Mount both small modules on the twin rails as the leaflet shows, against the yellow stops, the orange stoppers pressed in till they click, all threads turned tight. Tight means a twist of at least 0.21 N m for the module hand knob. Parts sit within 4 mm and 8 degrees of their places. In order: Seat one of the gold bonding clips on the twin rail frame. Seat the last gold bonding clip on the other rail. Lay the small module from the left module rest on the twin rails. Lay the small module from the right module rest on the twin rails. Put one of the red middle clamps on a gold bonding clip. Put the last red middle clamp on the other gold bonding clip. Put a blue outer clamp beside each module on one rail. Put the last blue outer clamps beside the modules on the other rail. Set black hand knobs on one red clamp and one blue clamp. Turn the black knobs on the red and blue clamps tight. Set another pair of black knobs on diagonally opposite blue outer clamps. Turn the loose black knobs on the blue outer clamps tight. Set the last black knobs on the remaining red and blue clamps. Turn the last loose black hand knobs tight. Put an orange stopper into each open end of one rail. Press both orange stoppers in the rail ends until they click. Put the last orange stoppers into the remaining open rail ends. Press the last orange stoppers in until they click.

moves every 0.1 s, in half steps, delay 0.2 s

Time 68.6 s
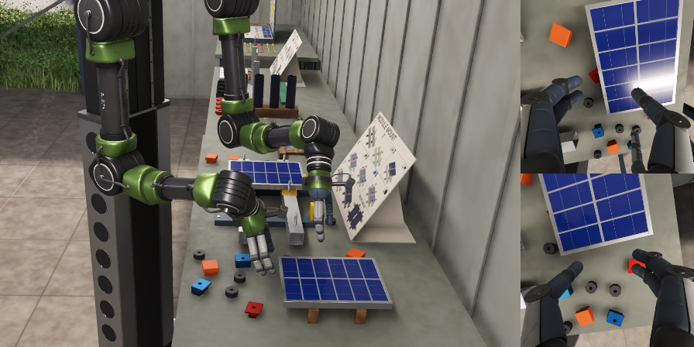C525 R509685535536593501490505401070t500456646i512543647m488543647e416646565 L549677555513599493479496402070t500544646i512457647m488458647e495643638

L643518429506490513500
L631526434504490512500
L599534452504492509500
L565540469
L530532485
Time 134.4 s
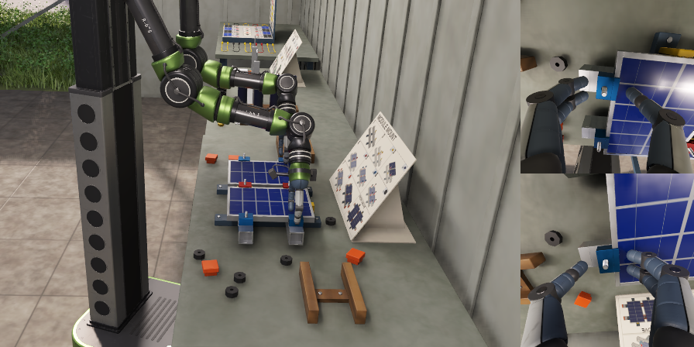C525 R530689602500600500498500600055t500463646i512535646m488536646e447610629 L527689707501600501504501400053t500536646i512465647m488465646e442618738

hold
hold
L500498500
hold
hold
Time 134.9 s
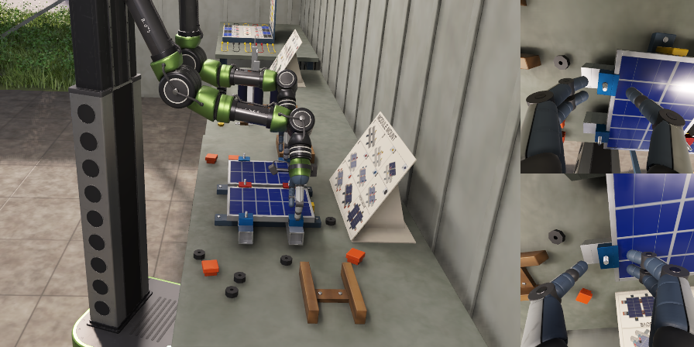C525 R530686602500600500498500600055t500463646i512535646m488536646e446610629 L527686707501600501504501400053t500536646i512465647m488465646e441618738

hold
R495484492500496500500t500503500i500497501m500497501 L499496513500484500500t500503500i500497500m500497500
R493474477500490500500t500505500i500496501m500495501 L501494529500464500500t500508500i500492500m500492500
R485472444500478500500t500505500i500495500m500495500 L503498553500432500500
R477484414500466500500t500505500i500495500m500495500 L506502571500408500500
R471504389500454500500t500504499i500497499m500497499 L507510586500388500500
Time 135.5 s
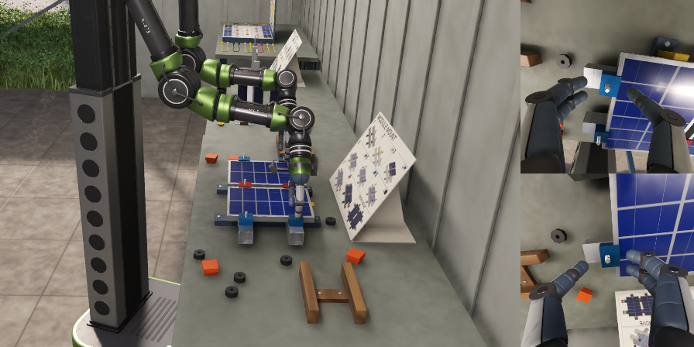C525 R530684599500600500495500600050t500466646i512533647m488533647e444611628 L527686709501600501516501401062t500540646i512461647m488461646e438618738

R469526381501450498500t500511497i500491498m500491498 L509518590500382500500
R471554392499456497500t500504499i500497499m500497499 L508534584500386500500
R478572417499468497500t500510498i500492499m500492499 L509546575499400497500
R486576450498480499500t500495502i500503501m500503501 L505558554501430498500
R494564478 L503558534501458498500
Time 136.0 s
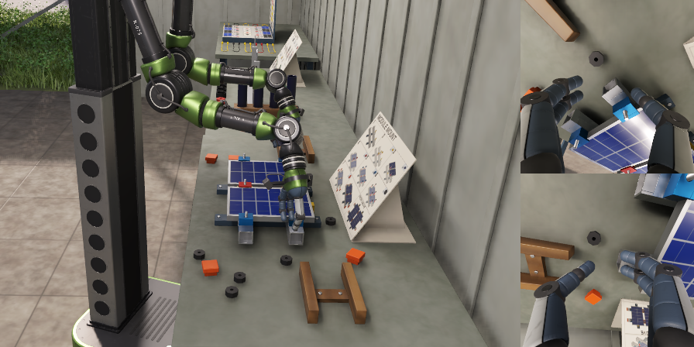C525 R525687579500600501467499594033t500475644i512526645m488525645e439612622 L529689725499600500577501436069t500544646i512458647m488458646e431618738

R497542493 L501542514
L499522506
hold
hold
hold
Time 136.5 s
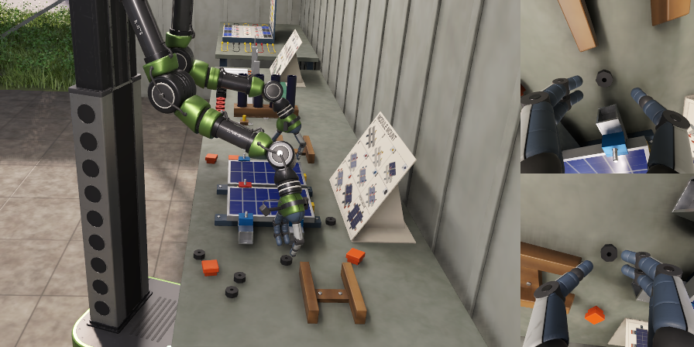C525 R524699573500600500459499591040t500470646i512528646m488528646e442611619 L530699732499600500593500464069t500544646i512458647m488458646e431618738

hold
hold
hold
R499514502500502500500 L499516502500508500500
R496530502500504500500 L496532502500516500500
R496546502500506500500 L496548502500518500500
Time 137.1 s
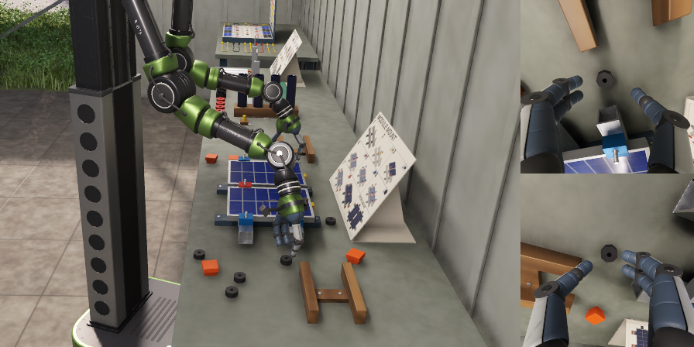C525 R524699573500600500459500591041t500470646i512528646m488528646e442611619 L530699732500600500593500464069t500544646i512458647m488458646e431618738

R497552501 L496552502500516500500
R500542500 L497542501
R499528502 L497528501
L497514501
hold
